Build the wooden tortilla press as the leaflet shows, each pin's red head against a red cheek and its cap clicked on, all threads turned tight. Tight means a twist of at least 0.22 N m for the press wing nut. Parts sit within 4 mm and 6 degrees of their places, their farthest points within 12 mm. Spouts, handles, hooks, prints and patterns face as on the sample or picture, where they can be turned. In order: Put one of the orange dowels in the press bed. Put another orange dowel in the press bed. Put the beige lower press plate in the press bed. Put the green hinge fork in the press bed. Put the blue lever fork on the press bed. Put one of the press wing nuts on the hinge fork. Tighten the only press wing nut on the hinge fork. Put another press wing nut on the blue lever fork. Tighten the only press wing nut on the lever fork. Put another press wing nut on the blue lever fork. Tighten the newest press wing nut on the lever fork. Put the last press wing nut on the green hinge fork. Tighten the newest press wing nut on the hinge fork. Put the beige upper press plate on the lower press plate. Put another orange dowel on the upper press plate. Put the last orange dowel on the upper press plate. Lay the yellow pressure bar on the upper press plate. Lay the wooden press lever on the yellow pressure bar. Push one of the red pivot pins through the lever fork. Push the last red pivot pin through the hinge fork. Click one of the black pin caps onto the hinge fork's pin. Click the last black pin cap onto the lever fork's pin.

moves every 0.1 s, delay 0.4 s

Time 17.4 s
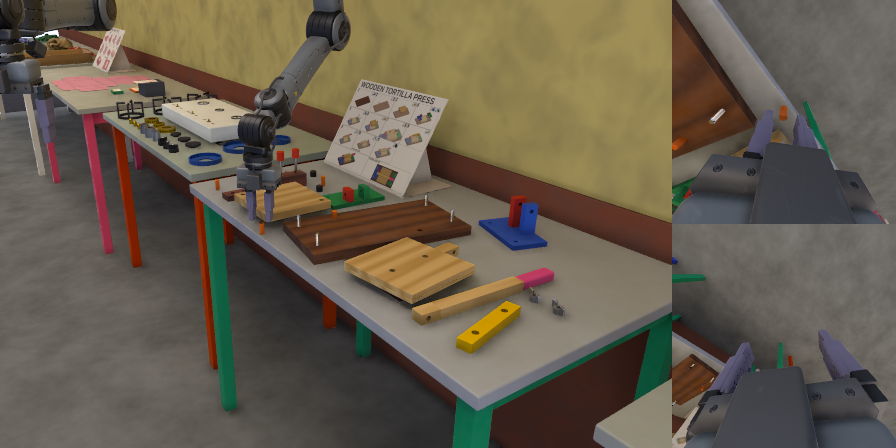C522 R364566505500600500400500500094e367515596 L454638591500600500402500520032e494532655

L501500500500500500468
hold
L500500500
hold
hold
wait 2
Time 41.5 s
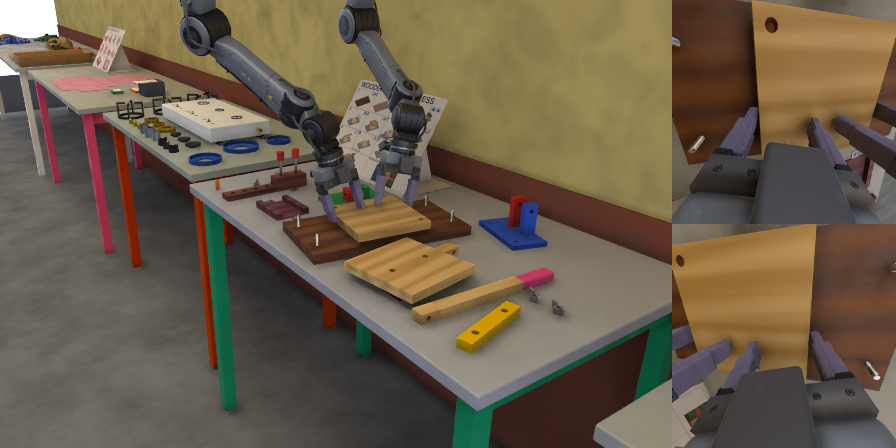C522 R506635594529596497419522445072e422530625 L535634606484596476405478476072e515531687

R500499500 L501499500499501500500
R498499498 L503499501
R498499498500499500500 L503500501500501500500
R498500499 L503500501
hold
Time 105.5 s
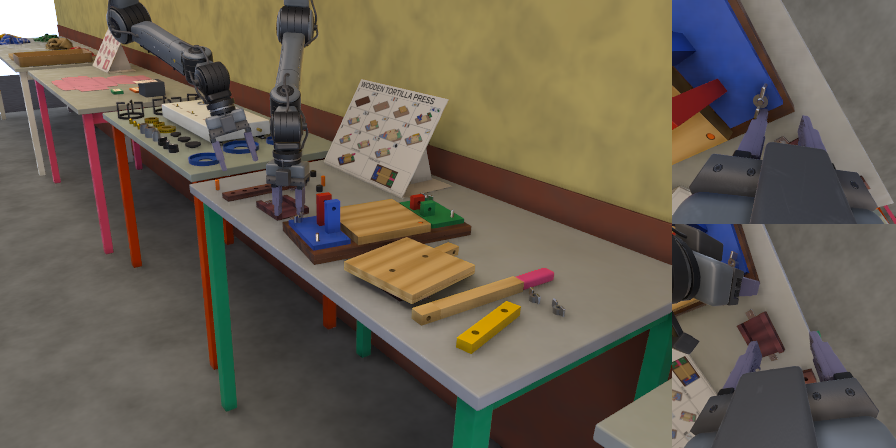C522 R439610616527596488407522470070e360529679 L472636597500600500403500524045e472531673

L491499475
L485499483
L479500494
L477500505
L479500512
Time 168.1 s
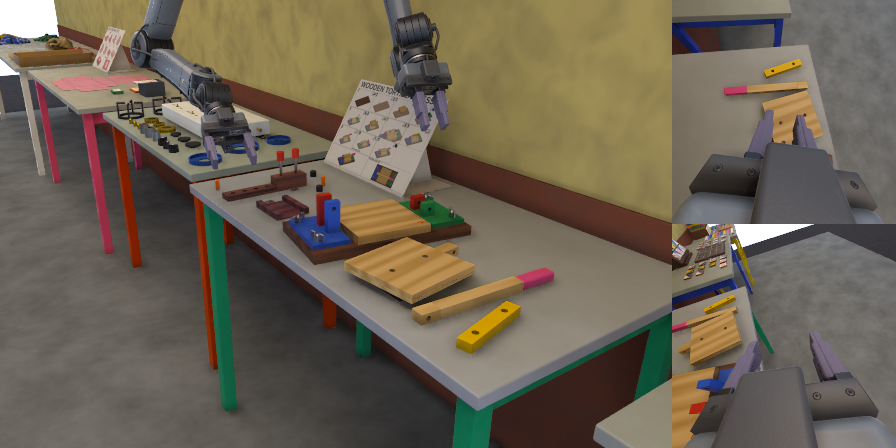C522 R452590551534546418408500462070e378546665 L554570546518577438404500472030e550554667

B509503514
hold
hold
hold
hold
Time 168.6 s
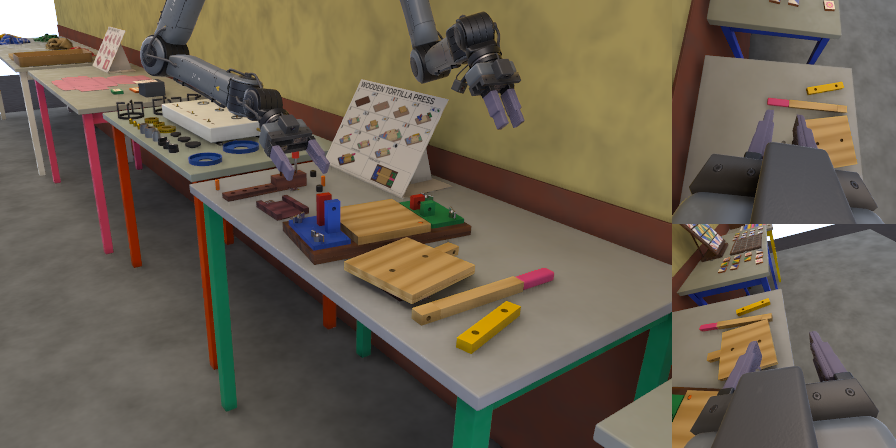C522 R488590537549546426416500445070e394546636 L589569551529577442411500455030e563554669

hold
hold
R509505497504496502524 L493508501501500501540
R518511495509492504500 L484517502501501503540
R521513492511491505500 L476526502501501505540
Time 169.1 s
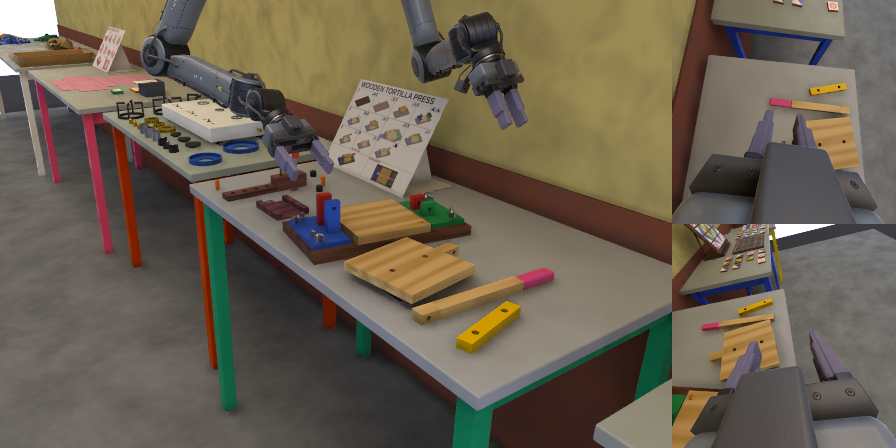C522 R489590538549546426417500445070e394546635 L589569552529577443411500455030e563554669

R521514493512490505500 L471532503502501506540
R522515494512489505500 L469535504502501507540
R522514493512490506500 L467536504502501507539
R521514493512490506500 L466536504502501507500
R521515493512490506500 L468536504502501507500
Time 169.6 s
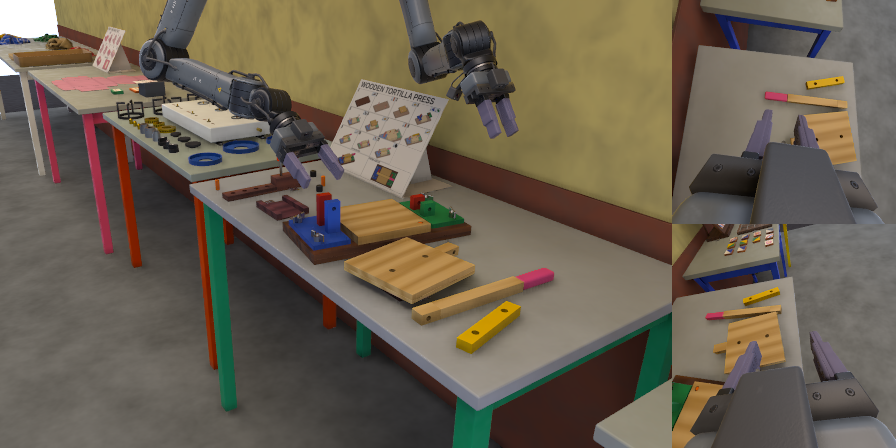C522 R495594535553556436422503437078e396548626 L583576552525579444411497455041e560555671

R521518494512490506500 L470537504502501507500
R521522495512490506500 L473539504502501506500
R520527495511491507500 L479539503501500504500
R518532495510492506500 L484538502500500503500
R514535497508494504500 L490537501500500503500
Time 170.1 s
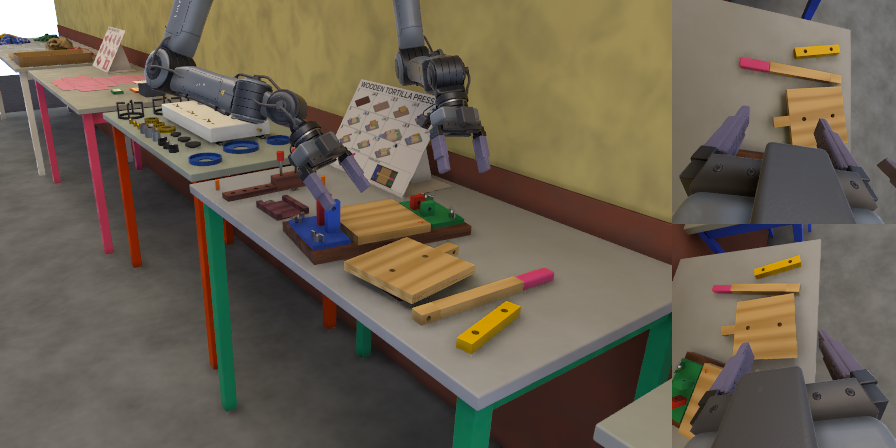C522 R507602531556573462435511425094e406552606 L565596554514583447411487457094e551557674

R508536498505496503500 L493536501
R504530499503498502500 L496530501
R501522500 L499522501
R500512500 L500511500
hold
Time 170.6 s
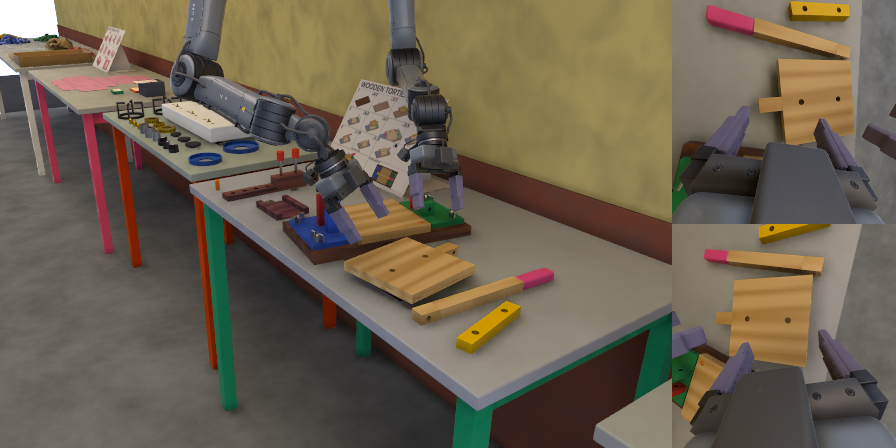C522 R517618528552584485445520419094e424553590 L554618556506585448412480457094e545558674

R500500500
hold
hold
hold
hold
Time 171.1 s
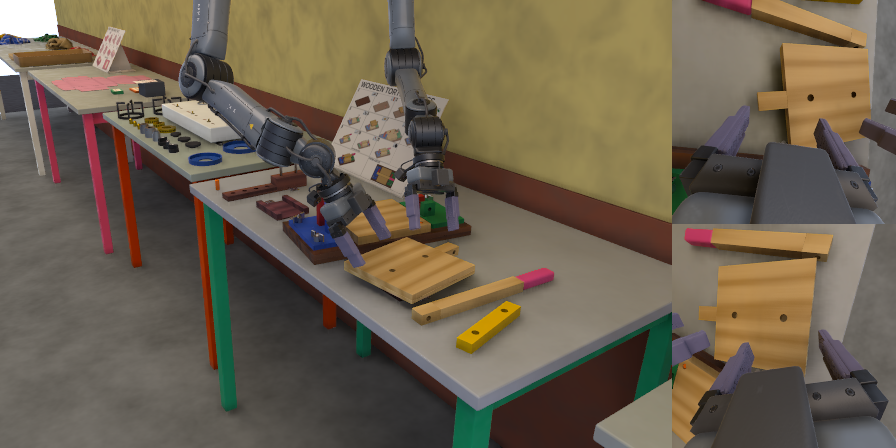C522 R518628528551586489446521418094e428553587 L553628556506585448412480457094e544558672

L499500500
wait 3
R501509501 L499509499
R502517502499500500500 L498518497501500500500
R503519503 L497519497
R503516502 L497516497
R504510504 L496510497499501501500
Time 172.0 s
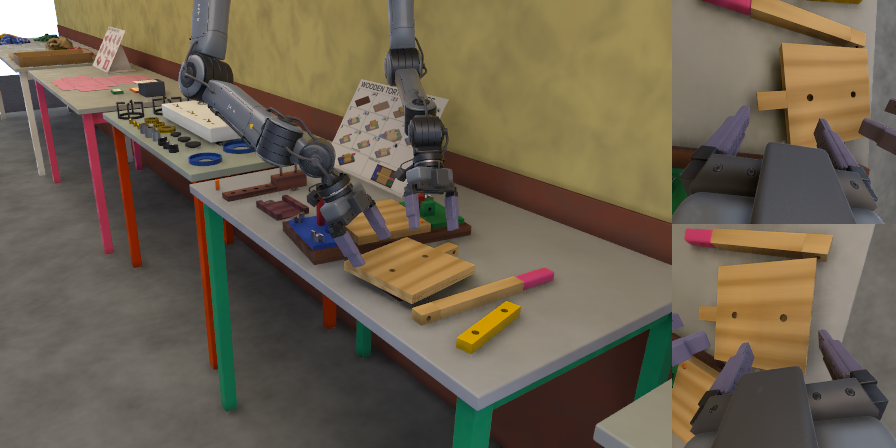C522 R518629528551585488446521418094e428553588 L553629556506585448412480457094e544558672

R505504506501500500500 L494504495
R506501507501499499500 L493501495500500501500
R507499506501499499500 L492499494499501502500
R507499507 L491499494
R507500507
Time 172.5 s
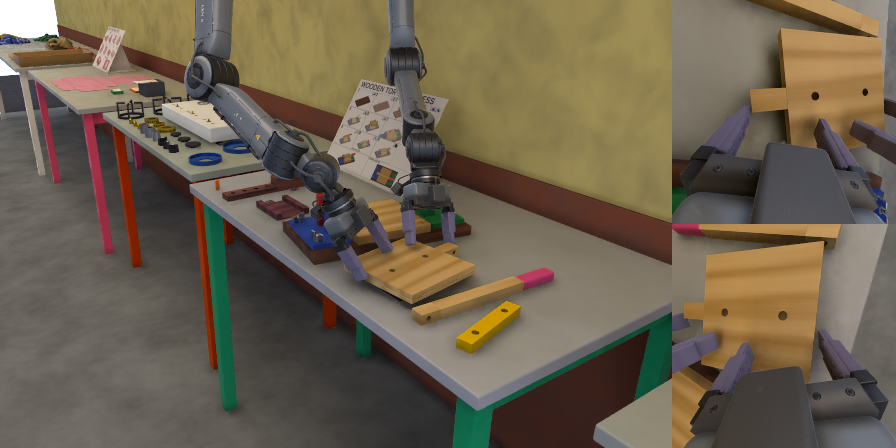C522 R520637530551585488446520418094e431553588 L551637554505585448412479457094e544557667

R507500507
hold
R507498507 L491497494
R507488507 L491487494
R507476507 L492475494
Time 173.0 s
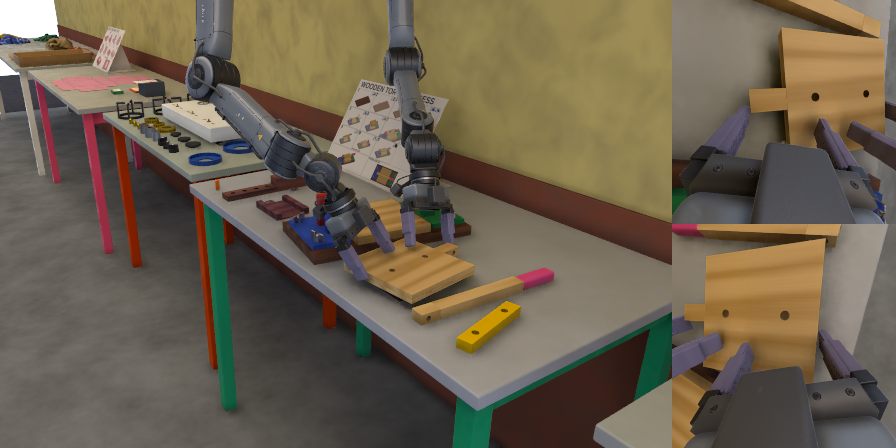C522 R521637530550586487445520419094e432553589 L551637554506586449413479456094e543556666

R508465506 L493464493
R508460506 L493459494
R507459509 L492457497
R506460515501497497500 L491459502498504501500e501502513
R505466527501499497500 L491466513498506501500
R504475540501501497500 L491474524498508501500
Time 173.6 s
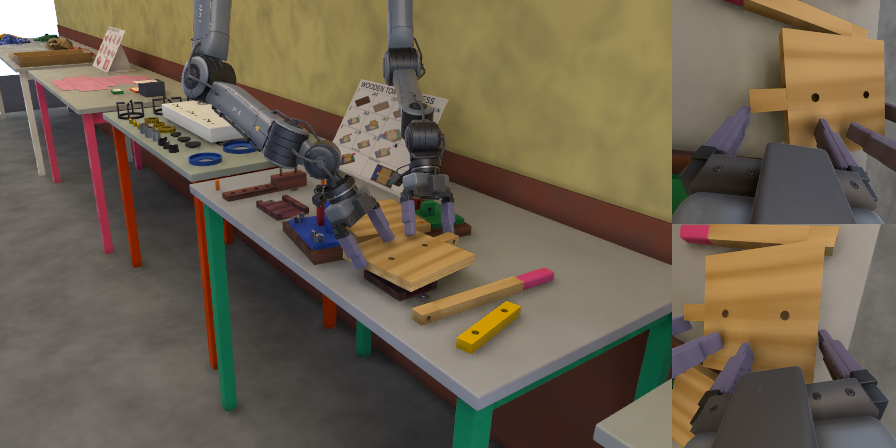C522 R520628531549586487444520420094e429553589 L551629554505586449413479455094e543557669

R502486549501502497500 L490485532498509501500
R501494552501502498500 L489493534498509501500
R501497552501502498500 L489496535498509501500
R502498553501502497500 L489497536498510501500
R501498553501502497500 L489498536498510501500
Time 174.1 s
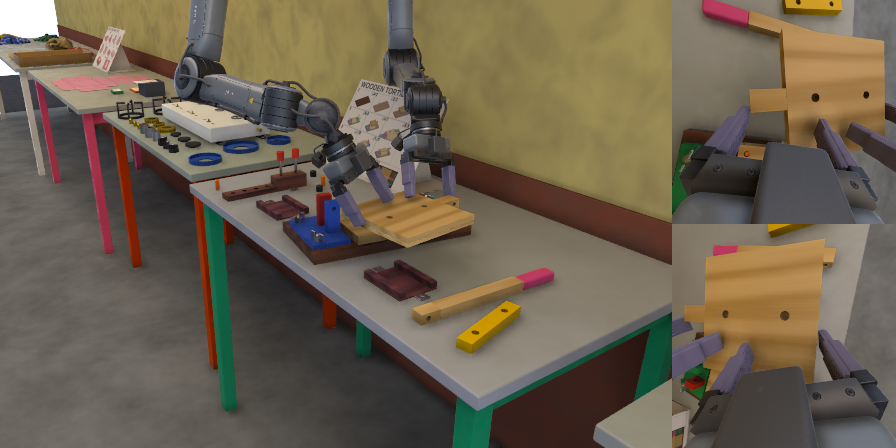C522 R519610539549586485441520422094e423555597 L550610561504586449411479459094e543559680

R501498553500502497500 L488498536498510501500
R502498552500502497500 L488498536498510502500
R503498553500502497500 L488499536498509502500
R503500553500502497500 L488501536498509501500
R503504551501502497500 L488505535498510502500
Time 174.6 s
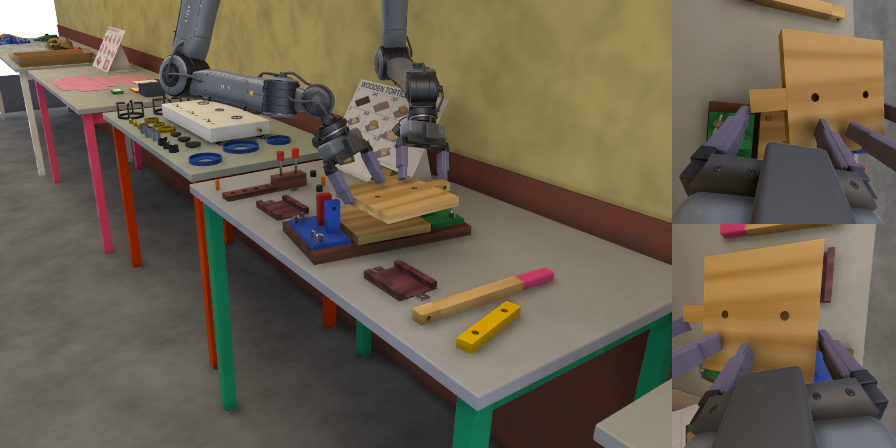C522 R515609565547586480432520430094e410554614 L549609583498586449407479469094e539558700

R503514543501501497500 L488516529499509502500
R505522533500500497500 L489525521499507502500
R506523521 L489526510
R507519511 L490521503498505502500
R508510505 L490511498
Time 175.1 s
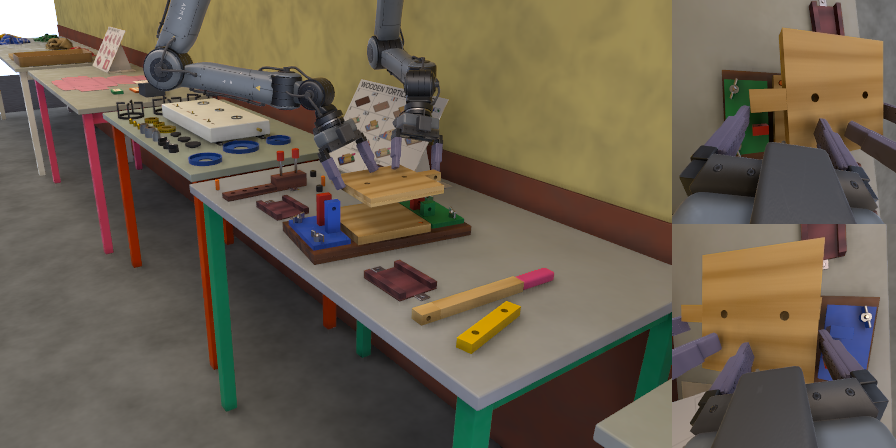C522 R512611590544586474425520437094e400551619 L547610605493586449404480480094e535552719

hold
L491499497
hold
hold
R509496504500497498500 L491498496
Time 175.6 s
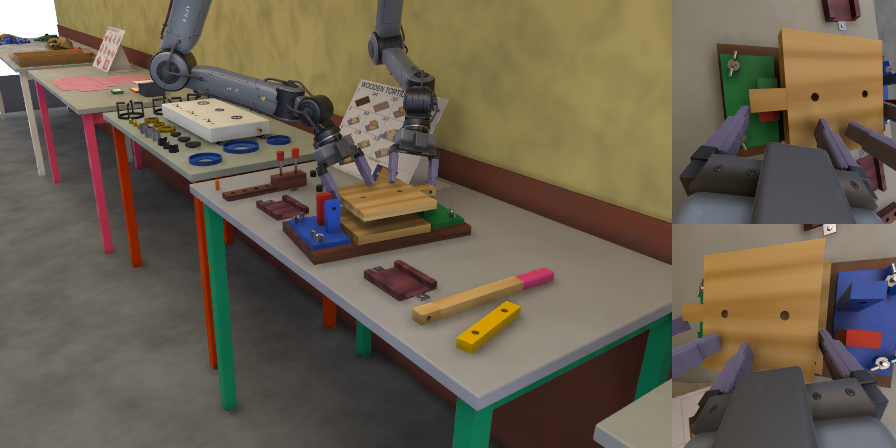C522 R511622598544586473423520440094e402551623 L547622612490586449403480484094e536550724

R510495504 L492498495498504503500
R510497504 L492500496
R509500504 L491502496
R508501505 L490503497
R508501504 L490503497
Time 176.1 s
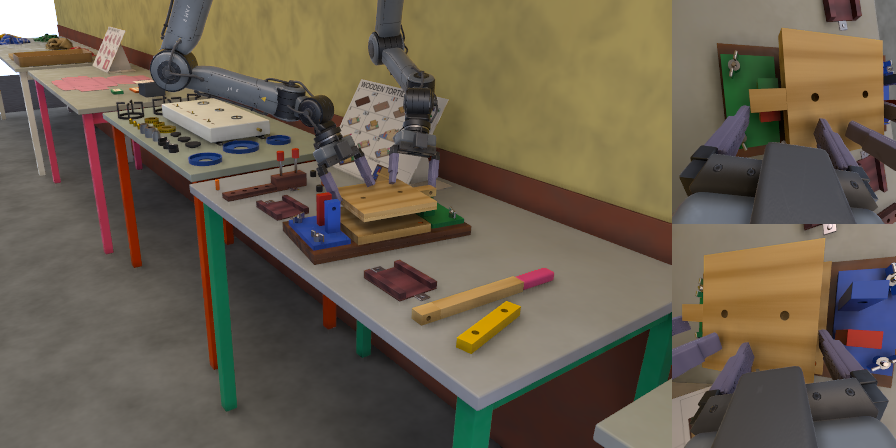C522 R511622598543586473422520440094e402552623 L547622612490586449403480484094e536550724

R509501504 L490503497499503502500
R509501504 L490503497
R508500504
hold
hold
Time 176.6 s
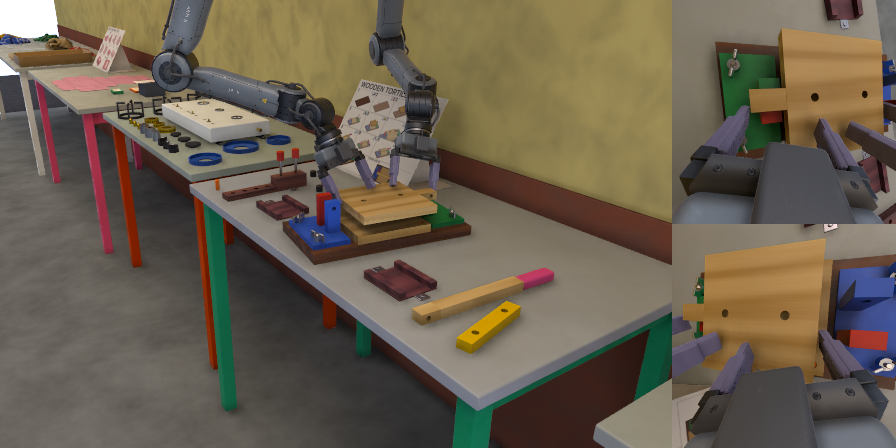C522 R511624599543586473423520440094e403552623 L547624611490585449404479484094e537551723

hold
R509500504 L491502497
R509503504 L491506497
R509504504 L490507496
R508505504 L490506496
R508505504 L490506497
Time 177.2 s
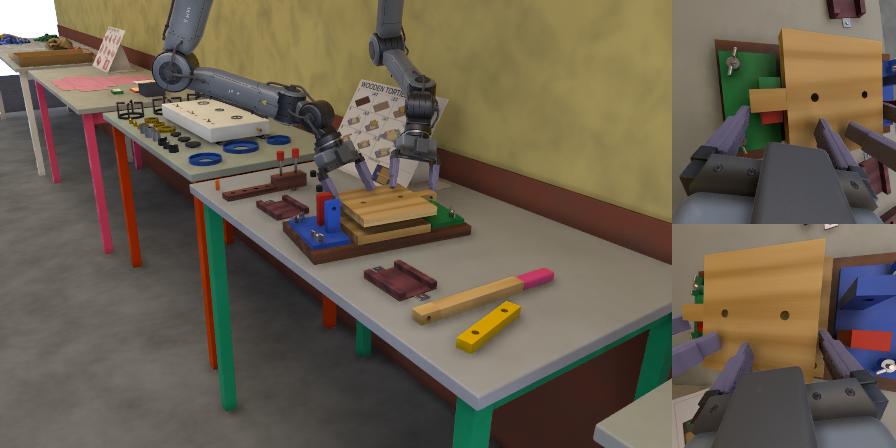C522 R511625599543586473423520440094e403552623 L547625611490586449404479484094e537551723

R508504503500497498500 L491506497
R506501502499497498500 L494503497498503501500
R503498500499498499500 L497500499
R500498499 L499499501500502501500
R498498498499498500500 L502499501500501500500
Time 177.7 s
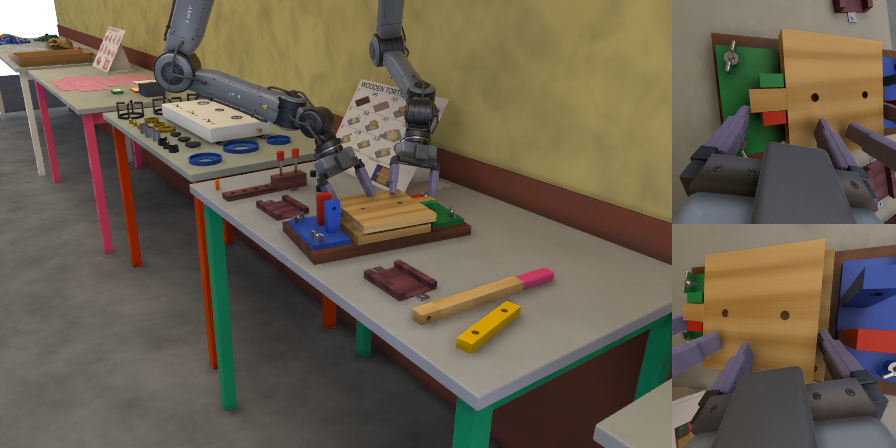C522 R511630599543586473423520440094e404552624 L547630612490586449404479484094e537551721

R497499498499499500500
L501500501
L501500501
hold
R500499500
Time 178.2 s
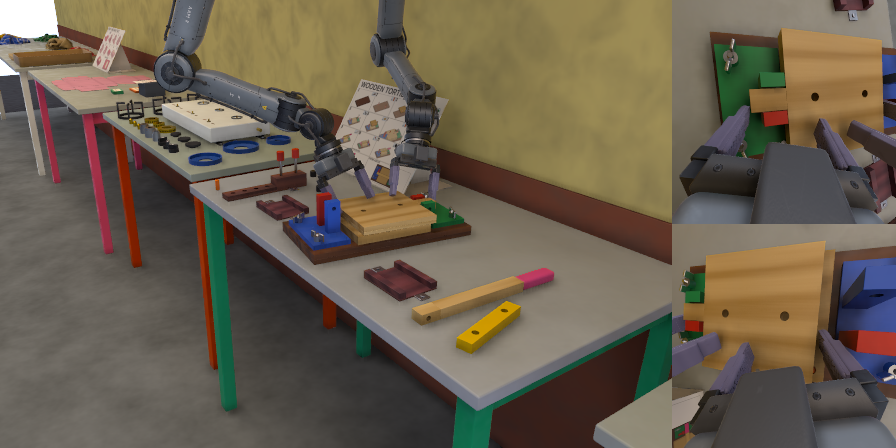C522 R511630598543586472423519439094e404552623 L547630612489585449403479485094e538551721

R500498500 L502499496500496500500
R500496500 L504498493500492499500
R499495500 L504497491500491499500
R499495500 L504498492501491500500
R500489500 L503498494501494500500
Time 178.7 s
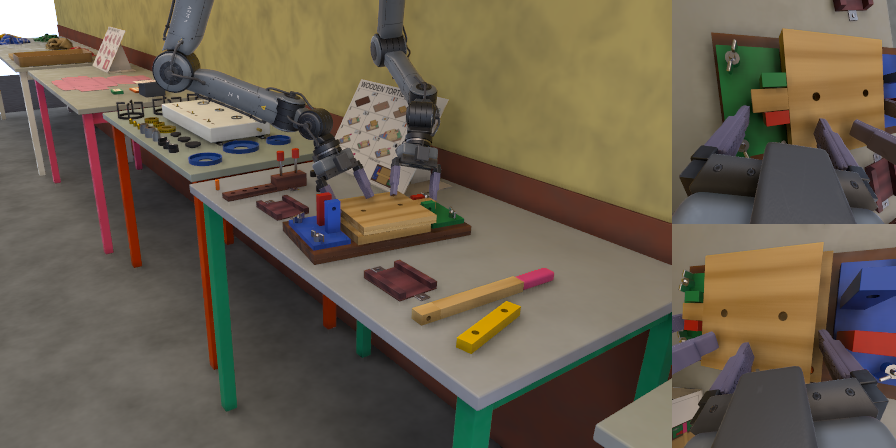C522 R510630598543586472423519439094e403552623 L548630612489585449403479486094e538551722

R501483500e496498496 L499499497
R500480500e495498495 L495500498
R500479500 L492500497
R500481500 L492500497
R500484500 L494500498
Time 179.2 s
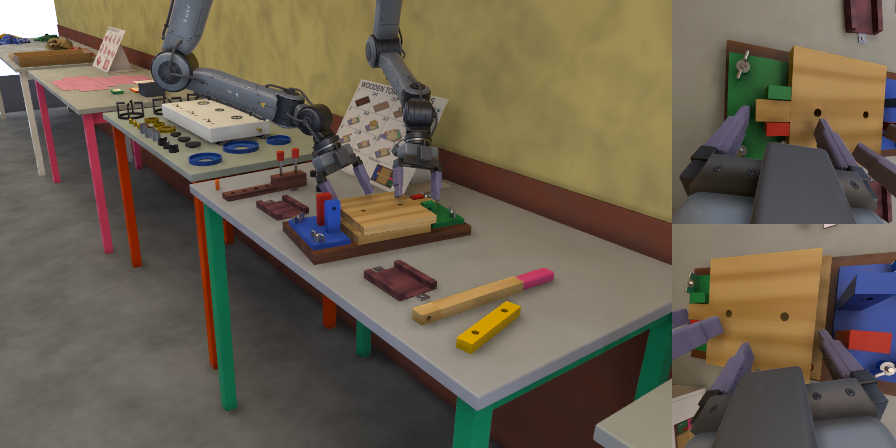C522 R510626598543586472423519439094e402552623 L550629608497586448406480471094e534552719

R499488500 L494500498
R499493500 L494500498
R500497500 L494500498
L495500498
L497500498
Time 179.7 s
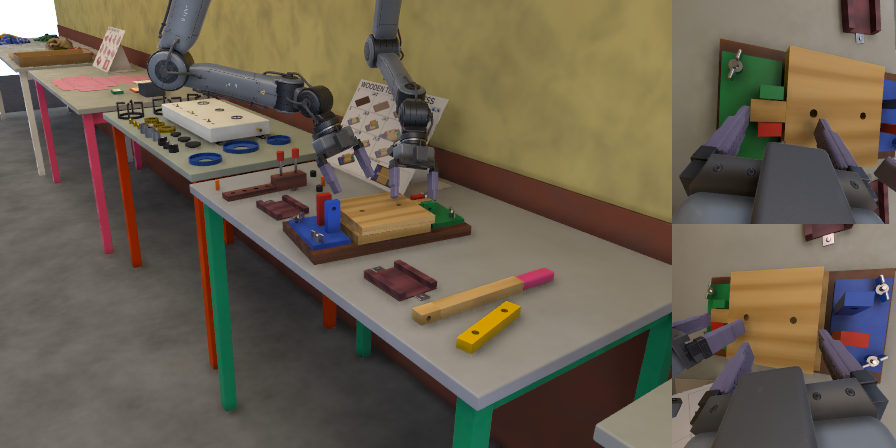C522 R510616598543586472423519439094e400551622 L547629607498586449406480471094e533552719

hold
hold
hold
R499495500 L502493501
R499490500 L504486502
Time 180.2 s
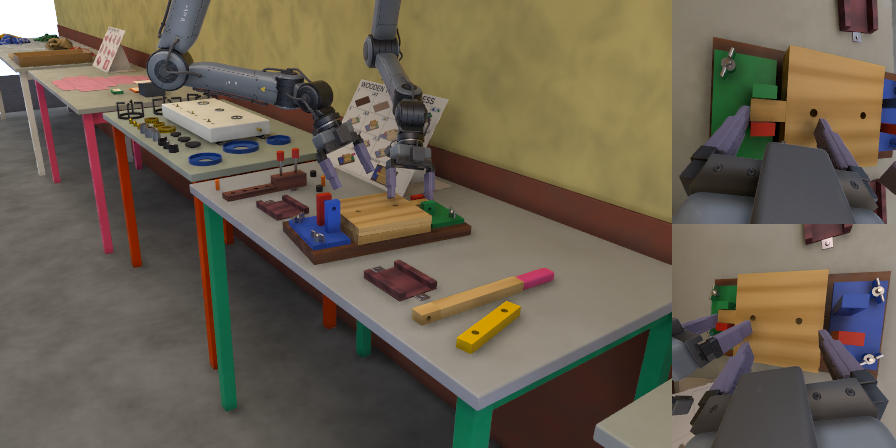C522 R510614598543586472423519439094e400551622 L545629606498586449406480471094e532552718

R500490500 L504480502
R501491500 L502474501
R500494499 L501470500
L500470500
L500475500
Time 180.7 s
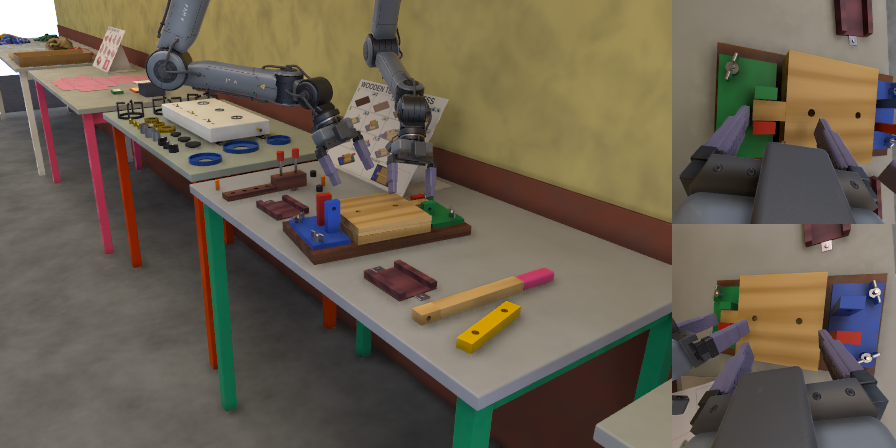C522 R510611598543586472423519439094e400551622 L546625606497586449406480471094e532552719

L500483500
L500491500
hold
hold
hold
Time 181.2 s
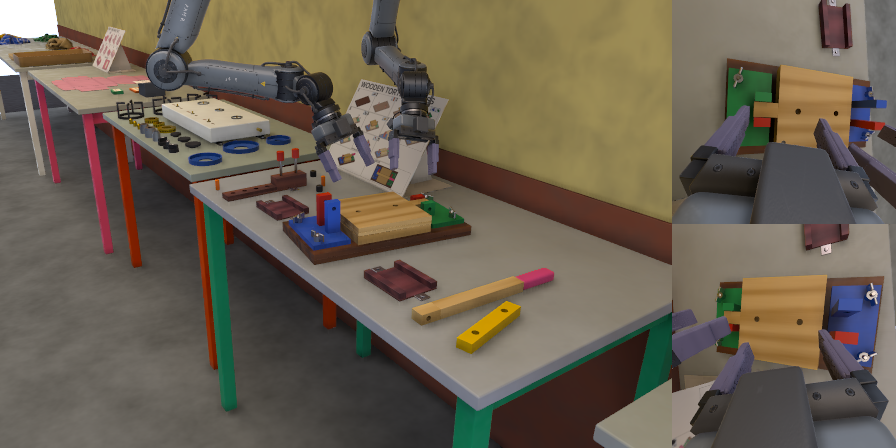C522 R510609598543586472423519439094e400551621 L547610607497586449406480471094e531550722

B497498500
B491493500
B482485500
B473477500
B465471500
B459466500
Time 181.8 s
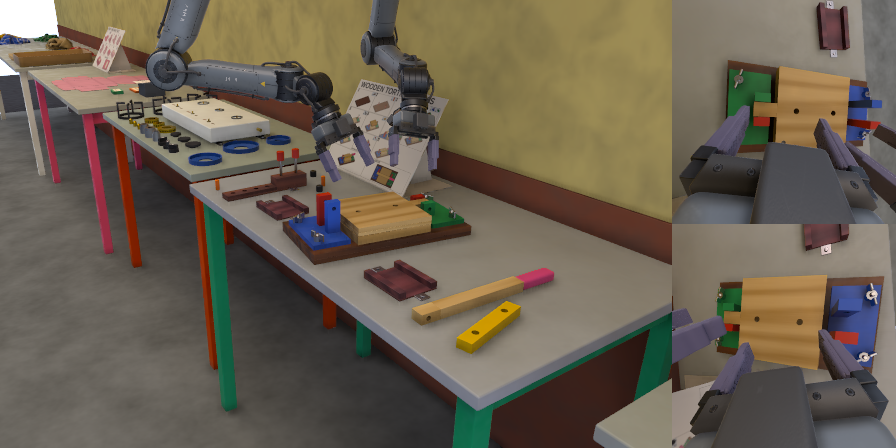C522 R510609598543586472423519439094e399551621 L546609607497586448406480471094e530550723

B455463501
B453461501
B452460500
B454461500
B457464500
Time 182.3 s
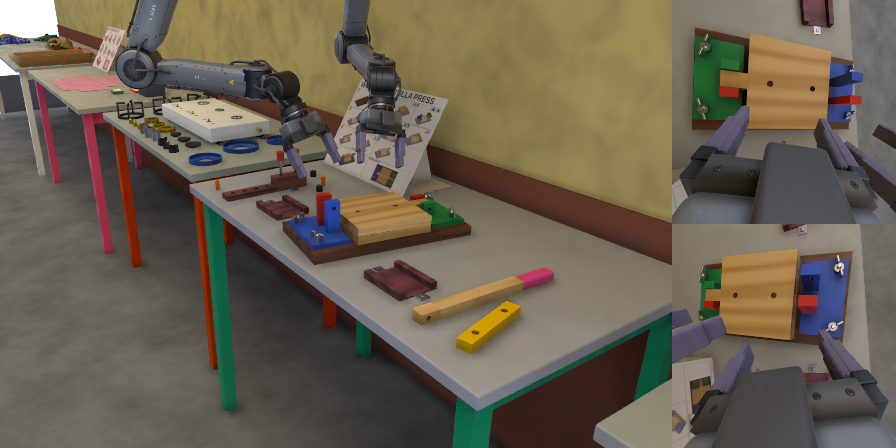C522 R487609605543586472423519439094e380551628 L523609614497586449406480471094e510550729

B462469500
B469474500
R502500500 B476480501
B485488501
hold
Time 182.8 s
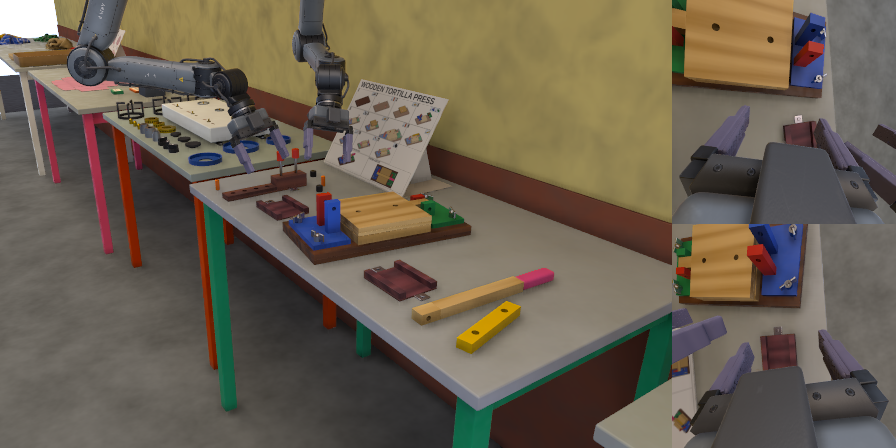C522 R455609615543586472423519438094e347551637 L491609624497586449406480471094e478550739

hold
hold
hold
hold
hold
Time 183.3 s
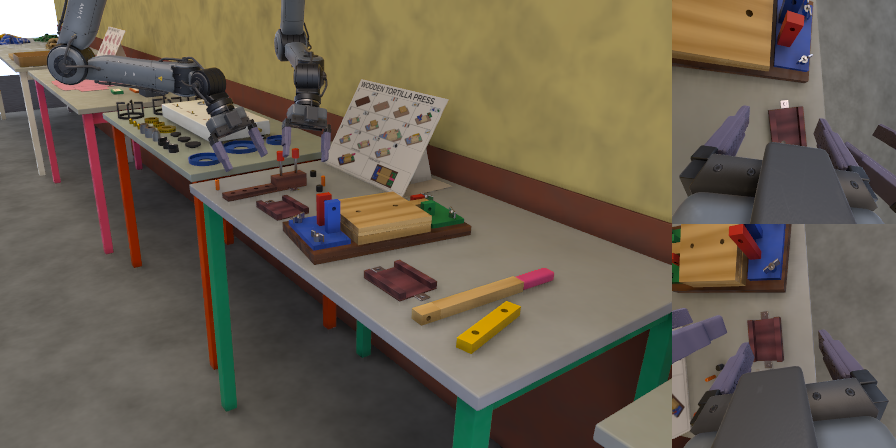C522 R444609619543586472424519438094e333551642 L480609627497586449406480471094e464550743

hold
L502501512503498500460
L504502527507496500460
L507503540511495501460
L508503548514494501500
L508504552516493501500
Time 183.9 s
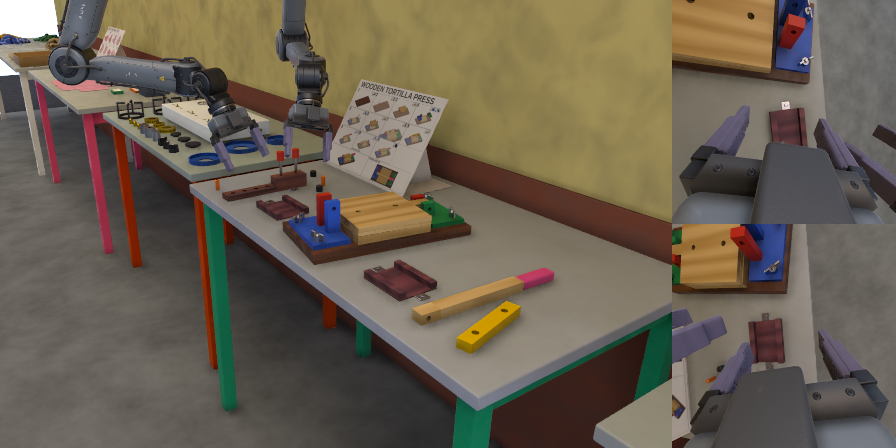C522 R444609619543586472424519438094e334551641 L480609627497586448406480471094e464550743

L509504555516493501460
L509504555516494501463
L508506553516494501500
L507514548514495502500
L506522542512496502500
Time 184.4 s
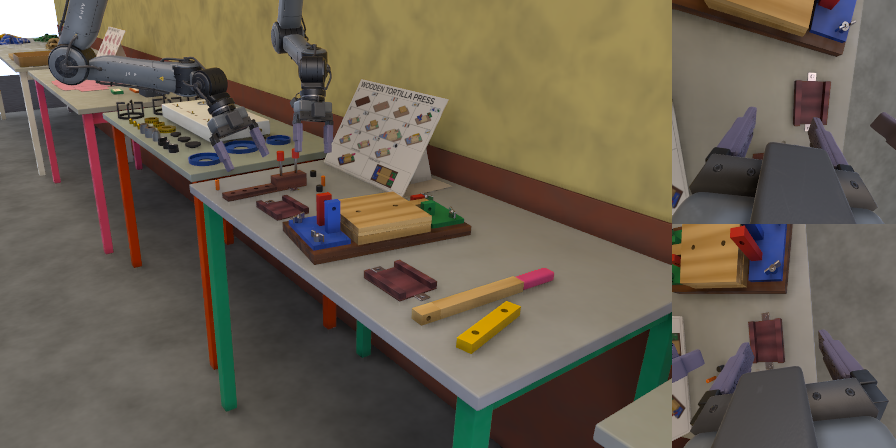C522 R444609619543586472424519438094e334551641 L484610650501595468410486458069e459545752

L503531530509497501500
L504535519506498500500
L503531509
L500524503501500500500
L499513501
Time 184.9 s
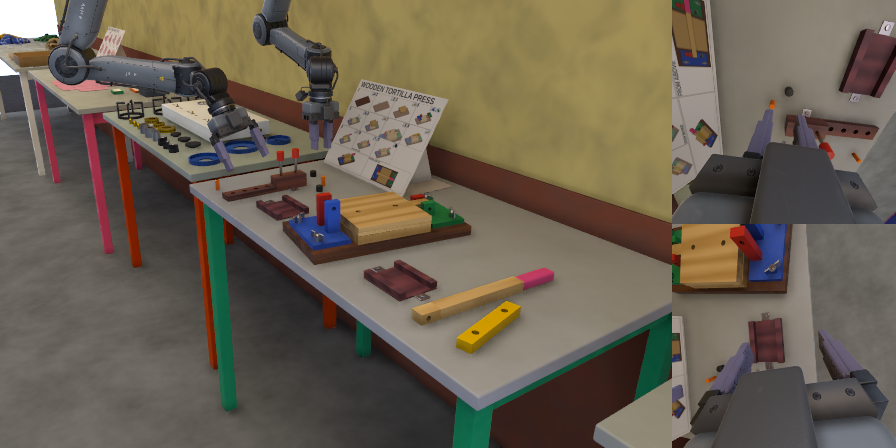C522 R444609619543586472424519438094e334551641 L488617677500600495416497446032e447539755

hold
L500500500
hold
hold
hold
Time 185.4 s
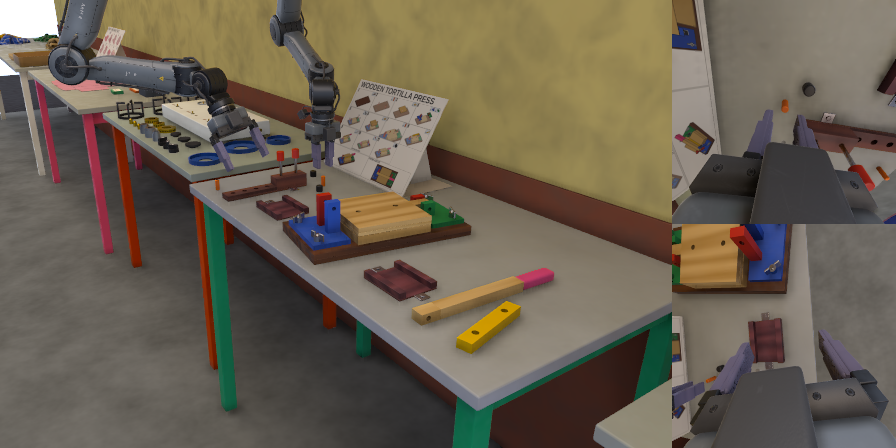C522 R444609619543586472424519438094e334551641 L489631683500600501416500445032e459540759

L500500499
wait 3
L500511499
L500521498
L501523498
L500520499
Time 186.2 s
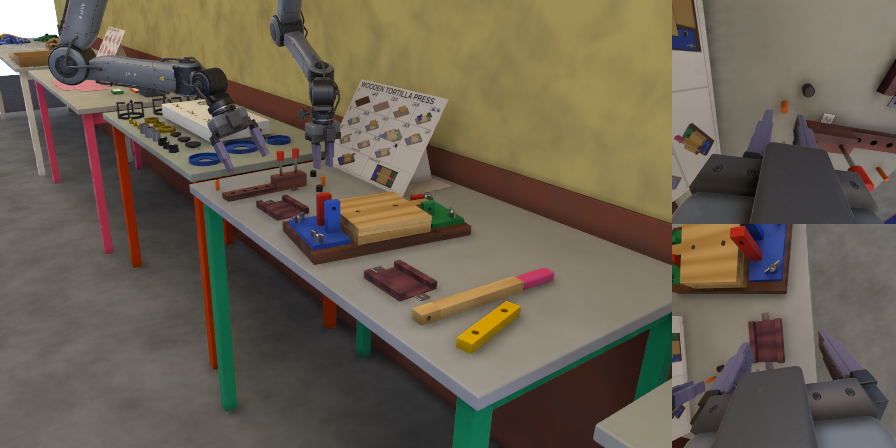C522 R444609619543586472424519438094e334551641 L489631682500600500416500445032e459540758

L500512500
hold
hold
L499500500499499500468
hold
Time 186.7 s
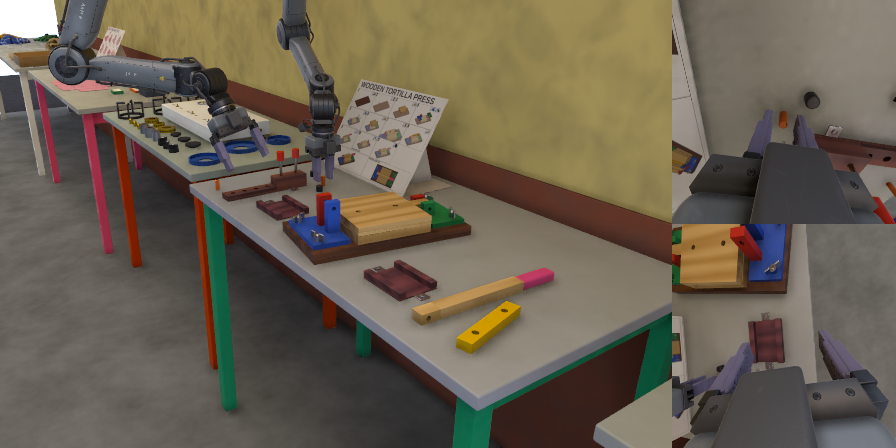C522 R444609619543586472424519438094e334551641 L489641682500600501416500445032e464542756

L500499500500500500500
L500499500
L500500500
hold
hold
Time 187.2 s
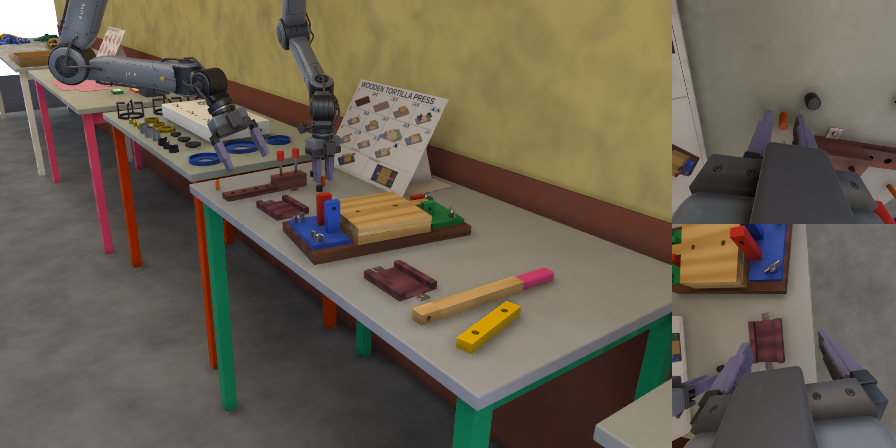C522 R444609619543586472424519438094e334551641 L489642682500600500417500444024e464542756

hold
L500488500
L500475500
L500463500
L500455499
L500451497
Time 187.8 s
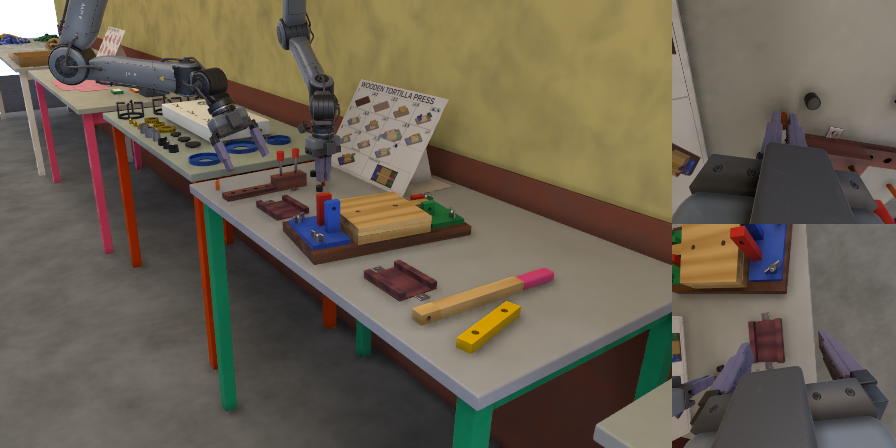C522 R444609619543586472424519438094e334551641 L489641682500600500417500445011e464542756

L502452492
L505461479
L509473464
L512485454
L512495450
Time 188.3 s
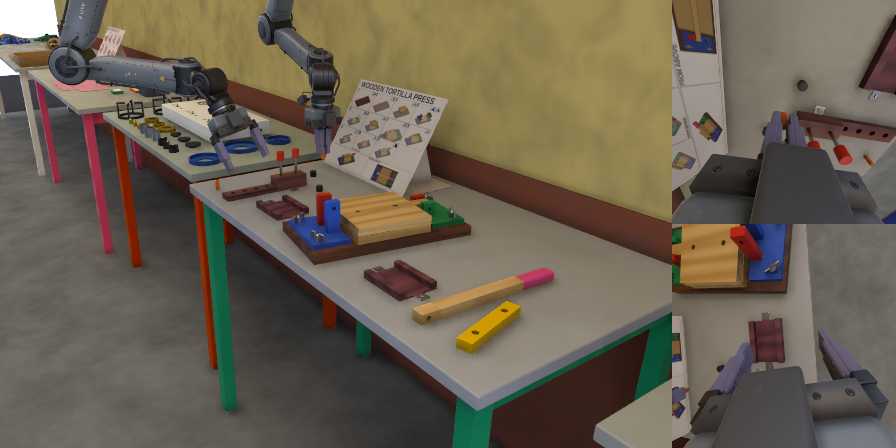C522 R444609619543586472424519438094e334551641 L489618681500600500417500445011e450539757

L512500450
L512500450
L512500450
L512500450
L512500450
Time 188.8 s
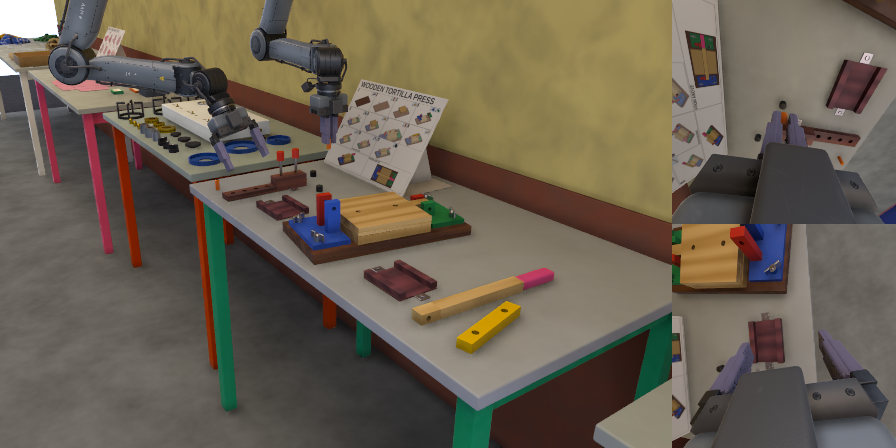C522 R444609619543586472424519438094e334551641 L495607659500600500417500445011e447549736

L512500450
L512499450
L512499450
L512500450
L512500450
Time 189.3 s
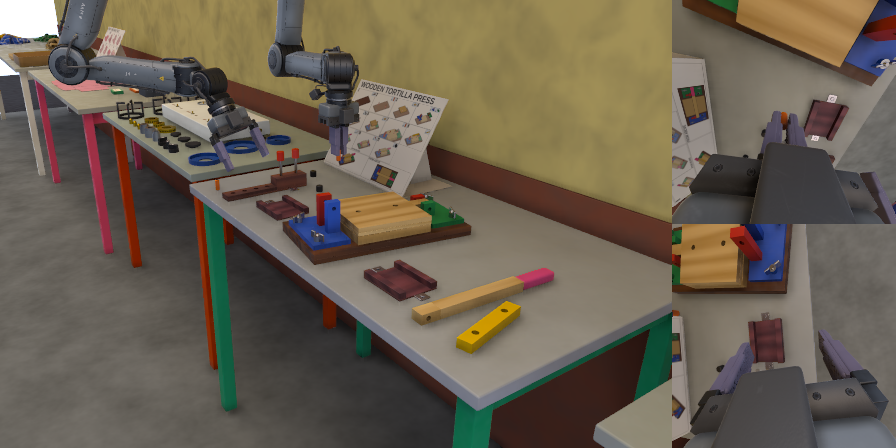C522 R444609619543586472424519438094e334551641 L501608631500600500417500445011e462558713

L512502450500500500500
L511506452
L509517462
L506528475
L504529488
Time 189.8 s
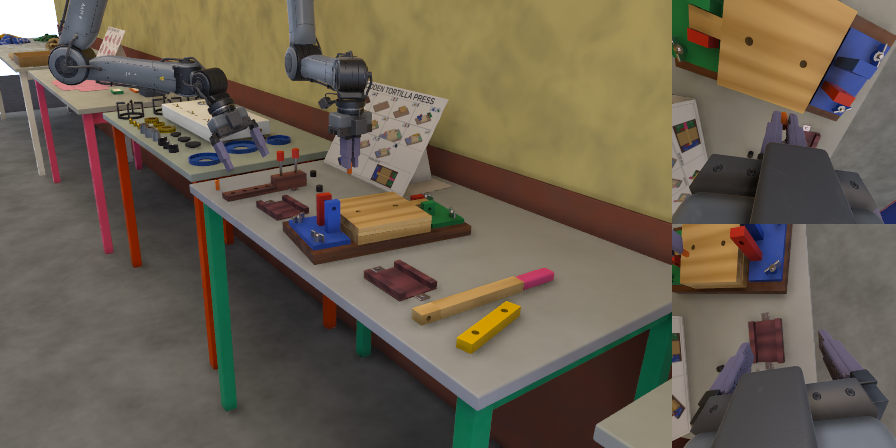C522 R444609619543586472424519438094e334551641 L508608603500600501417500444011e476557689

L502524496
L500514500
hold
hold
hold
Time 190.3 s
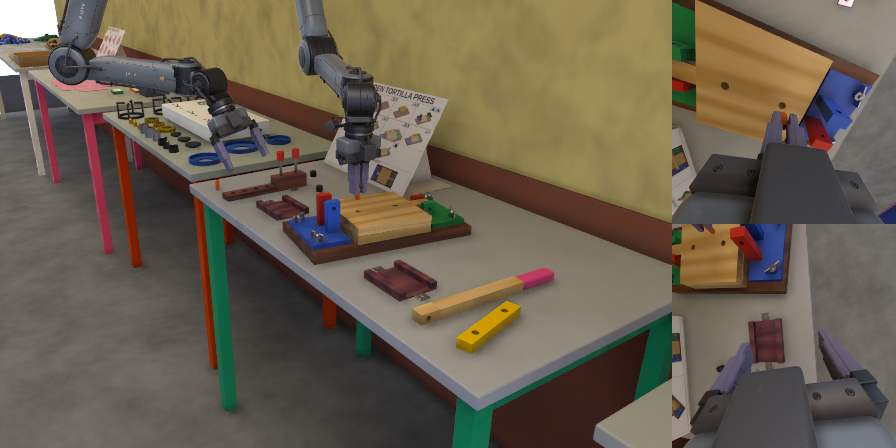C522 R444609619543586472424519438094e334551641 L512619587500600501417500445011e487550672

L501505501
L501509502
L501508501
L501505500
L500503500
L500504500
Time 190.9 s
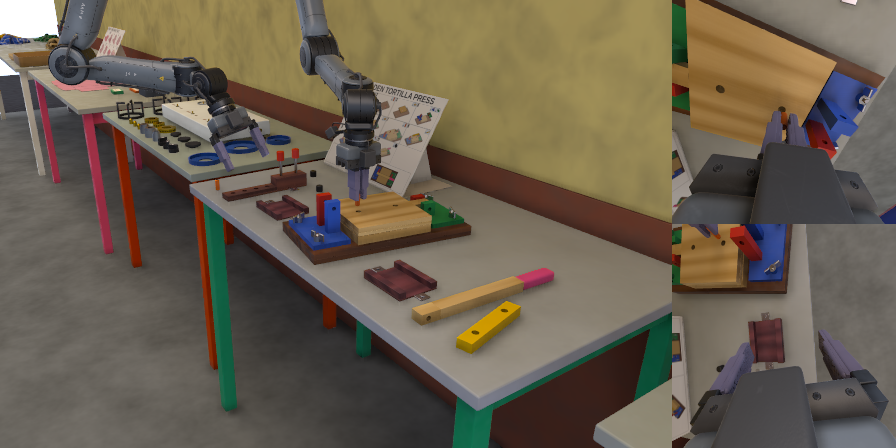C522 R444609619543586472424519438094e334551641 L512622587500600501417500445011e488550672

L500507501
L500508500
L499510500
L499511501
L499510501
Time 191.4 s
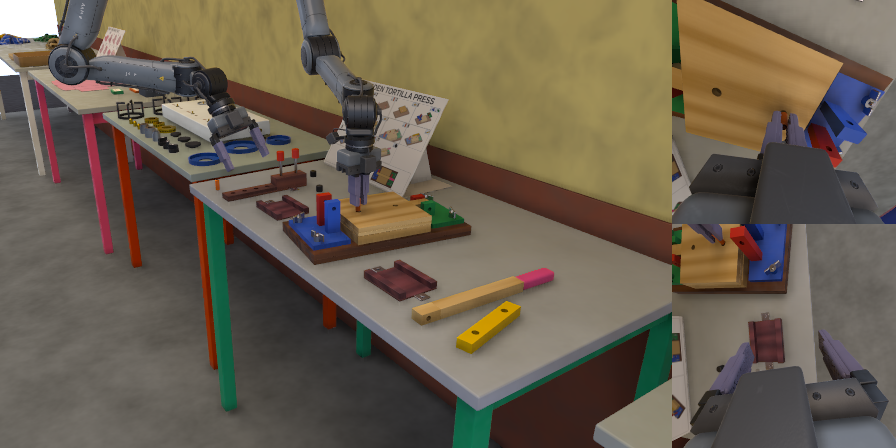C522 R444609619543586472424519438094e334551641 L512626588500600500417500445011e489550672

hold
L498508502
hold
hold
L498510502
